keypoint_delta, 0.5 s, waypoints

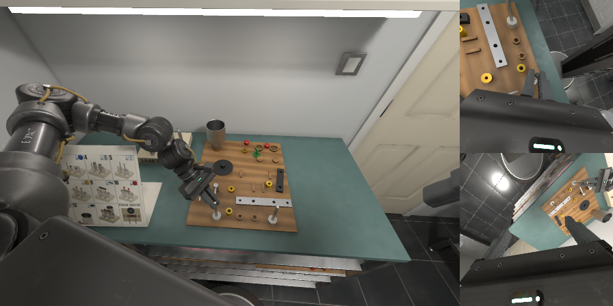R 249 157 55, -11 98 16, -83 -18 54, 110. L -51 535 279, 53 77 -36, -56 0 -83, 9. Base. Head 21 46. Camera 645, 0 72 69, 100 0 0

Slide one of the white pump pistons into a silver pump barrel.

R500500500 L459433532517500523503500510 E499500
